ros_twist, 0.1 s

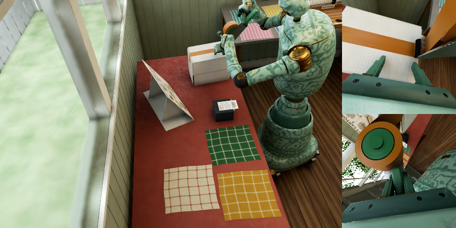R 358 -183 359, 10 93 -36, -64 -22 -74, 22. L 500 -84 214, 20 -61 -76, -95 -32 0, 71. Base. Camera 427 1648 1353, 19 -69 -70, -98 -16 -11

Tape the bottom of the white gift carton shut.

right_twist: {linear: {x: -0.028, y: -0.008, z: -0.010}, angular: {x: 0.03, y: -0.08, z: 0.04}}
right_gripper: {position: 0.012}
left_twist: {linear: {x: 0.000, y: 0.000, z: 0.000}, angular: {x: 0.00, y: 0.00, z: 0.00}}
left_gripper: {position: 0.072}
cmd_vel: {linear: {x: 0.000, y: 0.000}, angular: {z: 0.00}}
